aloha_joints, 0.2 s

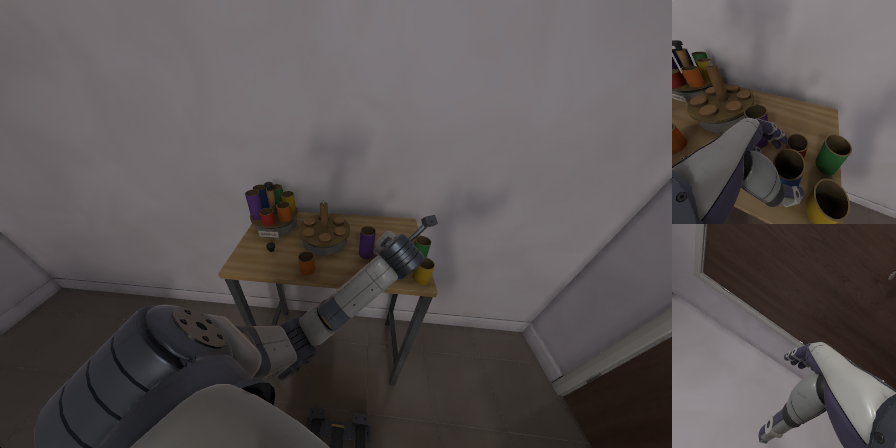R joints 28 36 -13 143 -7 -76 130, 536 -244 412, 88 47 10, 46 -89 5, 96, tips 15 -12 123, 21 106 124, 4 106 125, -13 107 122, -28 104 102. L joints 25 12 -18 108 -19 -93 95, 629 230 103, 59 -20 -78, -33 -95 0, 68, tips 16 -5 125, 24 -88 126, 7 -87 126, -10 -40 66, -21 -39 60. Torso joints 702. Head 41 37. Camera 116 57 588, 61 52 -60, 65 -76 0
[0.434, 0.202, -0.320, 1.893, -0.331, -1.619, 1.666, 0.70, 0.016, -0.005, 0.125, 0.024, -0.088, 0.126, 0.007, -0.087, 0.126, -0.010, -0.040, 0.066, -0.021, -0.039, 0.060, 0.488, 0.633, -0.219, 2.493, -0.123, -1.322, 2.278, 1.00, 0.015, -0.012, 0.123, 0.021, 0.106, 0.124, 0.004, 0.106, 0.125, -0.013, 0.107, 0.122, -0.028, 0.104, 0.102, 0.702, 0.708, 0.645]

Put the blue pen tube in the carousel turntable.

[0.411, 0.198, -0.324, 1.865, -0.343, -1.574, 1.687, 0.70, 0.016, -0.005, 0.125, 0.023, -0.088, 0.125, 0.007, -0.087, 0.126, -0.010, -0.040, 0.066, -0.021, -0.039, 0.060, 0.488, 0.633, -0.219, 2.493, -0.123, -1.322, 2.278, 1.00, 0.015, -0.012, 0.123, 0.021, 0.106, 0.124, 0.004, 0.106, 0.125, -0.013, 0.107, 0.122, -0.028, 0.104, 0.102, 0.702, 0.708, 0.645]
